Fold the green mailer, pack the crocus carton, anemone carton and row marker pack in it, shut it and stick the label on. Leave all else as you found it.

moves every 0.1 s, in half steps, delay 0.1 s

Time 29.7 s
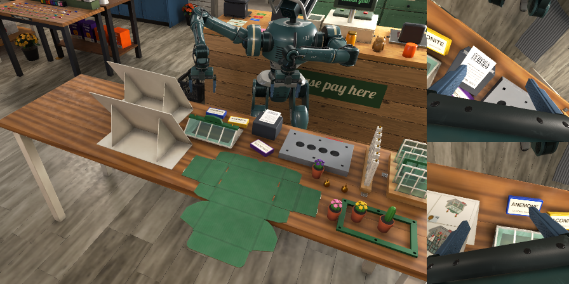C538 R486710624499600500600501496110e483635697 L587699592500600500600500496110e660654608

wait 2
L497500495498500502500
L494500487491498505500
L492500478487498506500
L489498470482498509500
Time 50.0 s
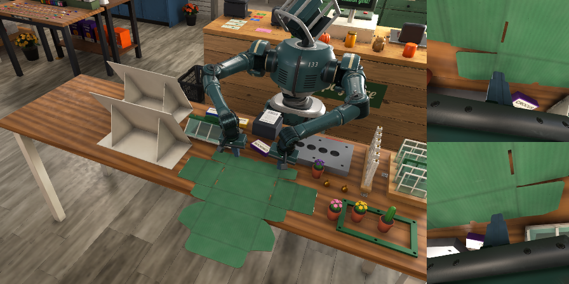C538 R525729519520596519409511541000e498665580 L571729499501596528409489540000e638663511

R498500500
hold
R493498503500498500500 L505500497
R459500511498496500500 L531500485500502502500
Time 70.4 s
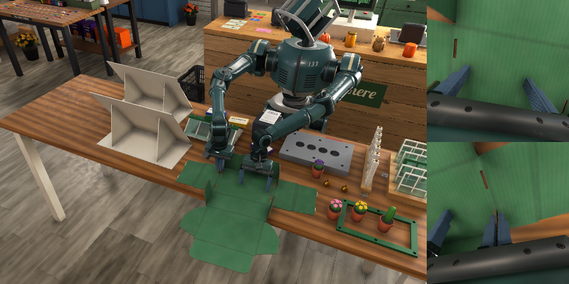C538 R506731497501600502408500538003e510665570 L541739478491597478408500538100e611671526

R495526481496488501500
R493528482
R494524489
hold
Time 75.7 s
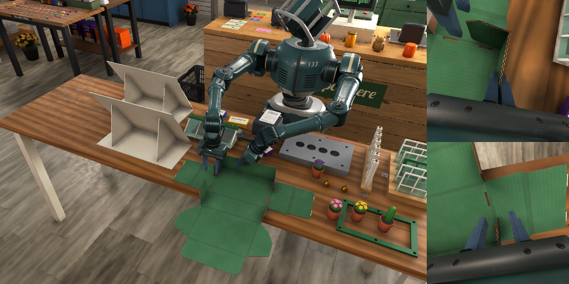C538 R495723490494599487408500540040e509662571 L525729503448583520537500593002e624676518

R487462502493472507540 L511500520
R498484502502438511540 L522500536502502500500
R504496501508422512533 L528502548502504500500
R506500501508420512500 L529502554502506500500
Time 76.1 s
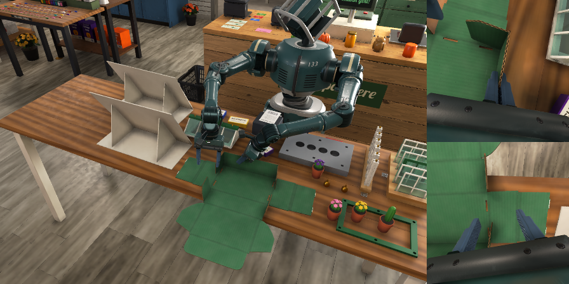C538 R494718490493598484401495512071e506659574 L528729508448583520537501593002e628676516

R506500503506420511500 L529500556
R506498503506420511500 L527500554502504498500
R504498503506420511500 L524500547502504498500
R504500501506420509500 L520500536502504498500
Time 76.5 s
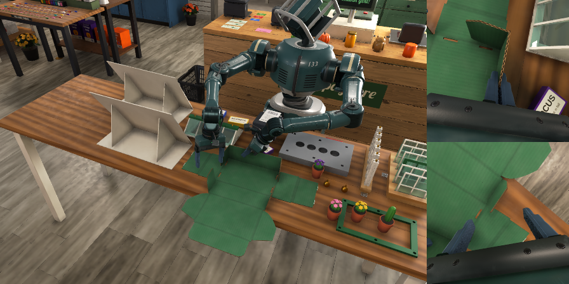C538 R495717491493599486412487453091e507660573 L534729520449583522540501592002e636674512

R504500501506420509500 L513506521
R504504501506426509500 L505512507
R501538496503454505500
R495576491
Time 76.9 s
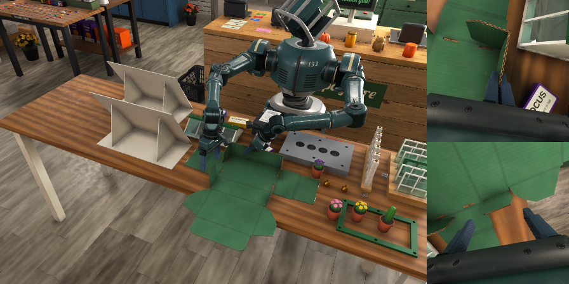C538 R496718491494599488451486414091e508660572 L536729524449583522541501591002e639674512

R494584491
R495568491
R497538493
hold
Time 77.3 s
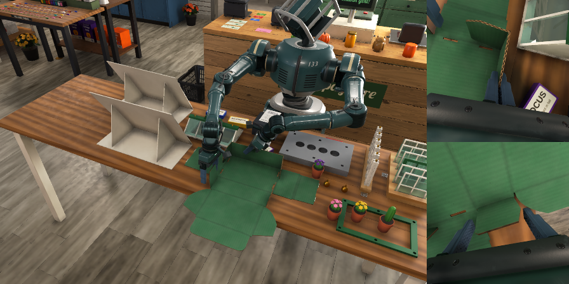C538 R495734489494599488453487413091e511669569 L536729524449583522541501591002e639674512

R498500500
R500500500
R502500500
R518500499500492502500 L500514502
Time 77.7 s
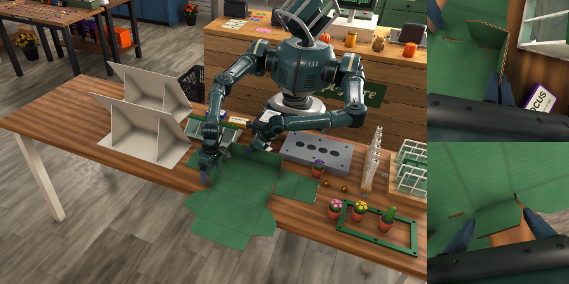C538 R495734489494599488453486413091e512670569 L536729524449583522541501591002e639674512

R533496500502486502500
R529488507502490500500
R517480519e470472521 L500516500
R511474528
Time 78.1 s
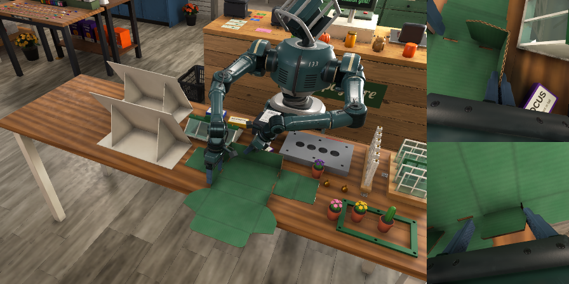C538 R500731490494599487459485410092e508666571 L536729524450583523542500591002e639674512

R512472533502502498500
R514474533505502497500
R516474537509502495500
R519478542513502496500
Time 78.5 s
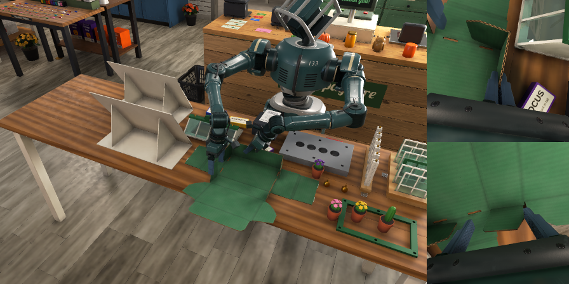C538 R502725495494599487458485410092e503662576 L536729525450583525543499590003e638674512

R519484542513502494500
R521490544516502493500
R523494545516502493500
R525500545516500493500
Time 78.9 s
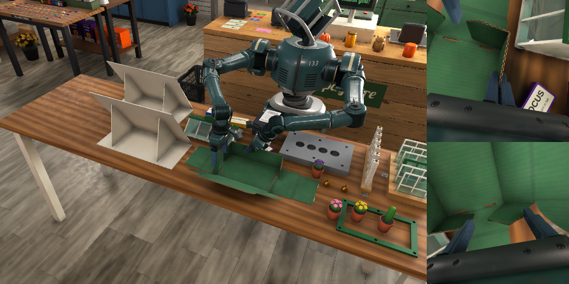C538 R506719503496600493457492410092e499657580 L536729525450583525543499590002e638674512

R523504545516500493500
R523512545
R521516540
R516520533
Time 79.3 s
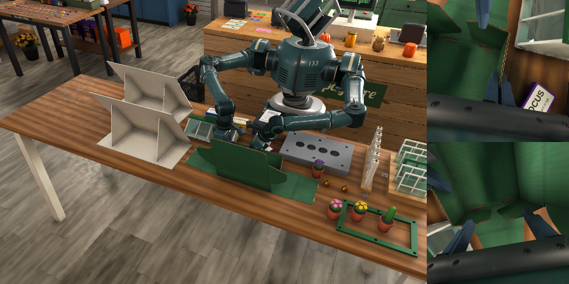C538 R511719512499600498456498410091e496656584 L536729525450583525543499590002e638674512

R512522524505500497497
R501520508
R493518493504500499497
R492518490
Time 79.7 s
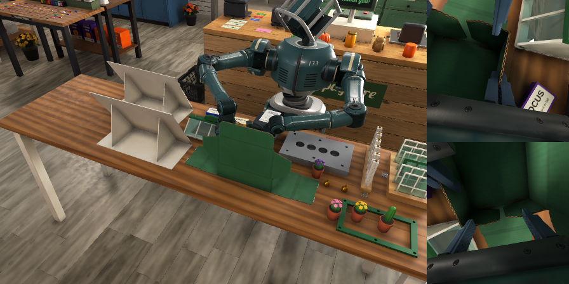C538 R513721515499600499456499410085e493656587 L536729525450583524543500590002e638674512

R495520495502500498497
hold
R496520499504500499497
hold
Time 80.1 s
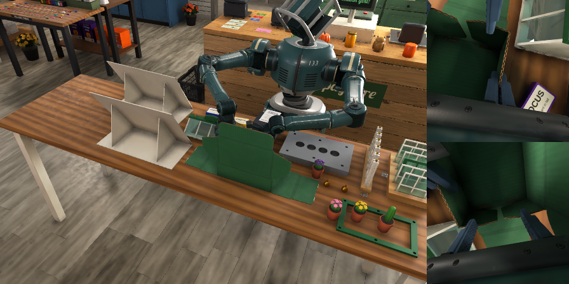C538 R512721514499600498456498410078e494656587 L536729525450583524543500590002e638674512

R496518497504500499497
R496518499
R496516497502500498497
L499514494
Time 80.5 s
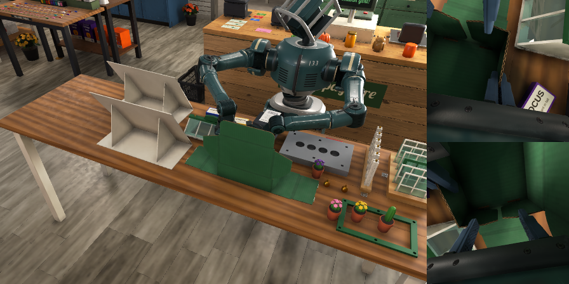C538 R512721514499600499457499410072e494656586 L536729524450583525543499590002e638674512

L499512494
R496516499 L499510494498496500515
hold
hold
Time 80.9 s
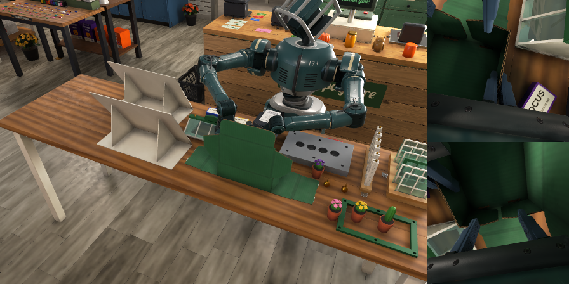C538 R512721514499600499457499410072e494656586 L537730524450583524542499591009e638674512

L496500497
R496516499 L505486493
L523460486
L543442473500502500500
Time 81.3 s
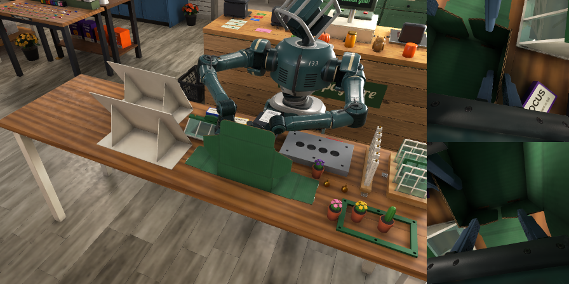C538 R512721514499600499457499410072e494656586 L538728523450583523542500591017e639673512

L564442463500502500500
L578456451
L587476442
L590488439505488493482e578486496
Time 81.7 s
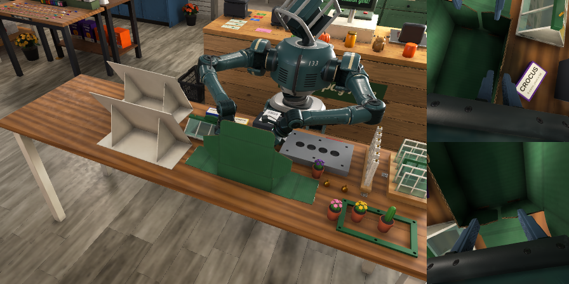C538 R512721514499600499457499410072e494656586 L553717515449583523542501591017e653668509

Re503500496 L590494439512460478500e566470504
L590494439516440468500e554460506
Re503502496 L590494439516434468500
L590494437513434470500
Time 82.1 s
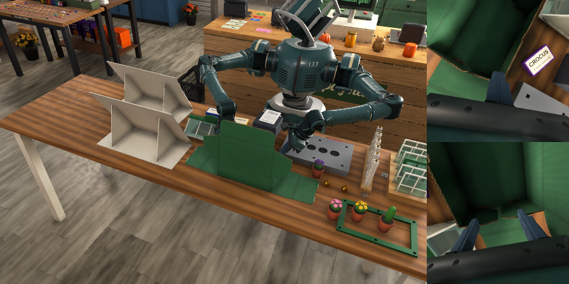C538 R512721514499600499457499410072e494656586 L573715502457589515511488599000e668663509

L589494435507436471500
L587506434505434470500
L582518429503434474500
L574536426500434478500
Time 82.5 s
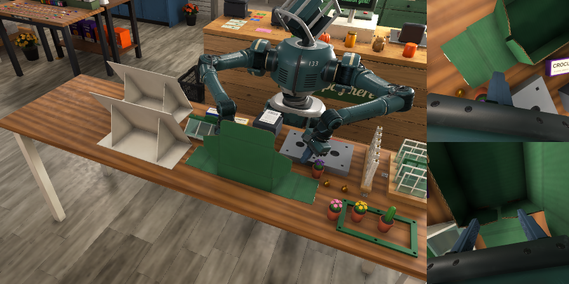C538 R512721514499600499457499410072e494655586 L592715488472596503460485590000e677656511

L564550424498432479500
L552560434495432481500
L539570450493430484500
L524572468492444488500
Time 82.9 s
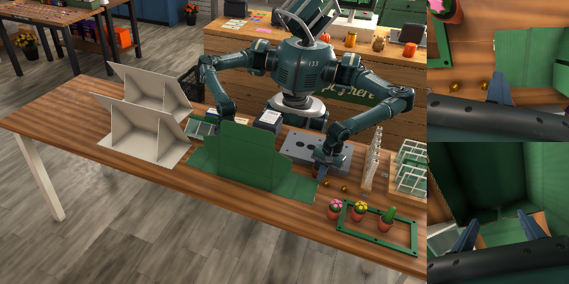C538 R512721514499600499457499410072e494655586 L605725473488599491419496559000e678656511

L509566483495472493500
L501552496
L498526500
hold
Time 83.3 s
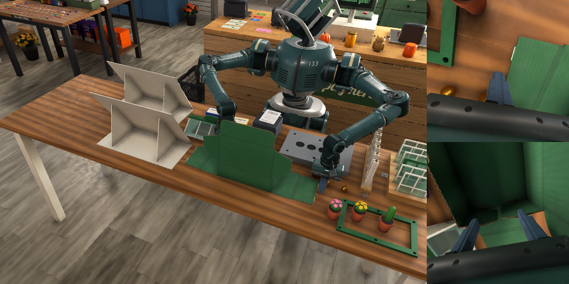C538 R512721514499600499457499410072e494655586 L608738470494599486409501542000e675661510

hold
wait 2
L500502498
L501504496
L501504496
